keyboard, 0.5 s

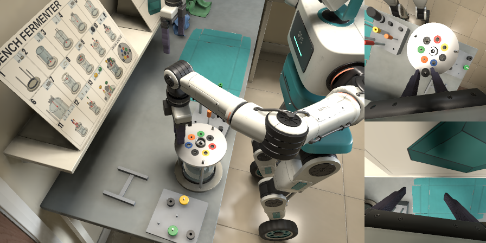R -31 741 1031, 0 100 0, 41 0 91, 128. L -7 779 580, 0 100 0, 21 0 -98, 36. Base. Camera 973, 0 77 63, 100 0 0

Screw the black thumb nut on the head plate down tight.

L> q59
